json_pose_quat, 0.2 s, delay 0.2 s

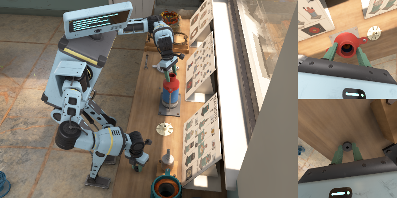R 396 -485 23, 0 0 -100, 91 -41 0, 28. L 519 17 224, 22 -12 -97, -49 -87 0, 59. Base. Camera 581 -1389 1360, -10 72 -68, 99 13 0
{"right": {"position": [0.396, -0.485, 0.023], "rotation": [0.002, 0.840, 0.543, -0.001], "gripper": 0.028}, "left": {"position": [0.519, 0.017, 0.224], "rotation": [0.032, 0.960, -0.249, 0.122], "gripper": 0.059}, "base": [0.000, 0.000, 0.000]}

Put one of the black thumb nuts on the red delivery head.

{"right": {"position": [0.398, -0.482, 0.044], "rotation": [0.002, 0.823, 0.569, 0.003], "gripper": 0.000}, "left": {"position": [0.515, 0.044, 0.279], "rotation": [0.022, 0.974, -0.192, 0.115]}}
